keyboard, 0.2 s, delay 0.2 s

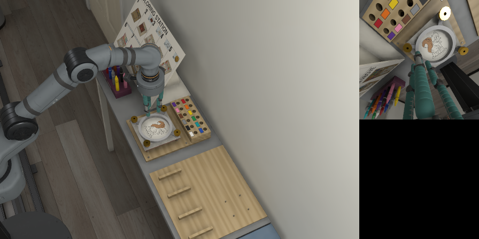R -55 1356 1040, 1 100 2, 46 1 -89, 36. Base. Camera 2295, 3 81 59, 100 -4 0

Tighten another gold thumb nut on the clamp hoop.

> d8 w4 k1 q23
